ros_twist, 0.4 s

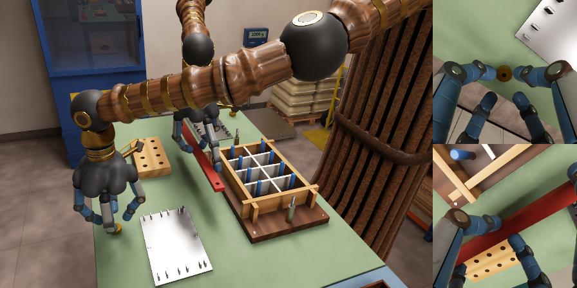R 588 -25 967, 1 0 -100, 98 20 1, 20, tips 0 -20 176, 117 -1 176, 0 19 176, -116 0 177. L 843 126 906, -1 0 -100, -99 13 1, 41, tips 0 30 179, 31 0 179, 0 -31 179, -31 0 179. Base. Camera 829 722 1475, -32 -78 -53, -94 35 5

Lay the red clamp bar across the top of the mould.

right_twist: {linear: {x: -0.197, y: 0.111, z: 0.045}, angular: {x: 0.00, y: 0.00, z: 0.00}}
right_gripper: {position: 0.005}
right_thumb: {thumb_x: 0.000, thumb_y: 0.000, thumb_z: 0.000}
right_index: {index_x: 0.000, index_y: 0.000, index_z: 0.000}
right_middle: {middle_x: 0.000, middle_y: 0.000, middle_z: 0.000}
right_ring: {ring_x: 0.000, ring_y: 0.000, ring_z: 0.000}
left_twist: {linear: {x: 0.000, y: 0.001, z: 0.000}, angular: {x: 0.00, y: 0.00, z: 0.00}}
left_gripper: {position: 0.041}
left_thumb: {thumb_x: 0.000, thumb_y: 0.000, thumb_z: 0.000}
left_index: {index_x: 0.000, index_y: 0.000, index_z: 0.000}
left_middle: {middle_x: 0.000, middle_y: 0.000, middle_z: 0.000}
left_ring: {ring_x: 0.000, ring_y: 0.000, ring_z: 0.000}
cmd_vel: {linear: {x: 0.000, y: 0.000}, angular: {z: 0.000}}
